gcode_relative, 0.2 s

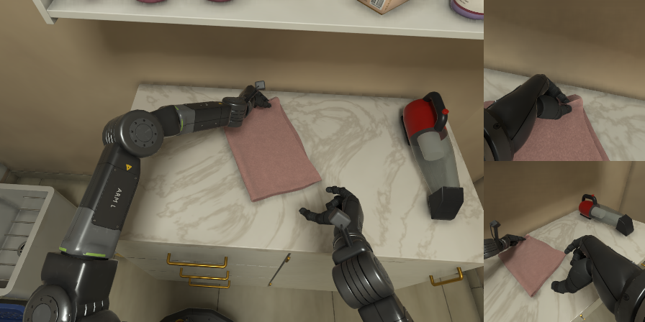R 548 82 1028, 4 74 -67, 100 -5 0, 47, tips 15 4 124, 15 89 125, 6 43 74, -10 40 66, -21 39 60. L 762 453 892, 68 -30 -67, -39 -92 2, 0, tips 15 -38 126, 17 -55 127, 6 -43 74, -10 -40 66, -21 -39 60. Camera 239 12 1631, 35 37 -86, 75 -66 2

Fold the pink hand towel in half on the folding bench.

T1 G91 G1 X0.0 Y0.0 Z0.0 A0.0 B0.0 C0.0 S47.8
T2 G91 G1 X-0.6 Y-1.9 Z12.3
T2 M100 (thumb) 3.8 -23.4 -16.0
T2 M100 (index) 5.4 23.2 -17.5
T2 M100 (middle) 0.0 0.0 -1.5
T2 M100 (ring) 0.0 0.0 -1.0
T2 M100 (little) 0.2 0.0 -1.6
